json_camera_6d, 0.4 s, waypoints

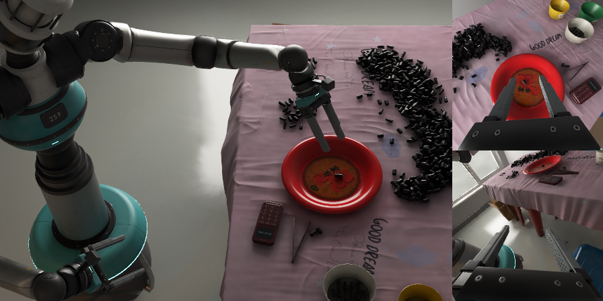R -227 247 1704, 64 -20 74, 53 82 -23, 80. L 264 -24 1805, 45 86 26, -68 51 -52, 50. Camera 1510, -6 -64 -76
{"right": {"position": [-0.227, 0.247, 1.704], "rotation": [0.560, -0.540, -0.628, 0.528, 0.817, -0.232], "gripper": 0.080}, "left": {"position": [0.264, -0.024, 1.805], "rotation": [0.582, -0.060, -0.811, -0.678, 0.515, -0.524], "gripper": 0.050}}

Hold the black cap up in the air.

{"right": {"position": [-0.227, 0.247, 1.705], "rotation": [0.560, -0.540, -0.628, 0.528, 0.817, -0.231], "gripper": 0.080}, "left": {"position": [0.295, 0.011, 1.834], "rotation": [0.820, -0.127, -0.557, -0.316, 0.712, -0.627], "gripper": 0.050}}
